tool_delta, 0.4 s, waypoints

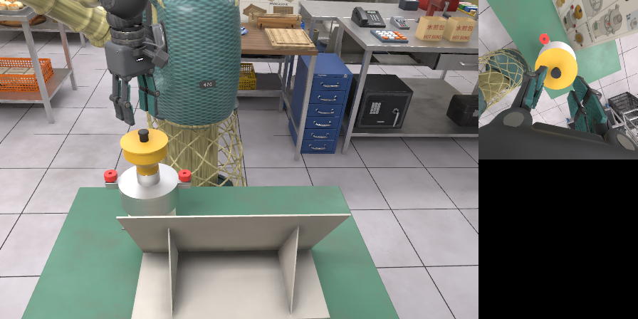R -201 378 717, 0 100 0, -64 0 -77, 49. Camera 728, 3 57 82, 100 -5 0

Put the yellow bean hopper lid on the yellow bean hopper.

R463554460500500500521
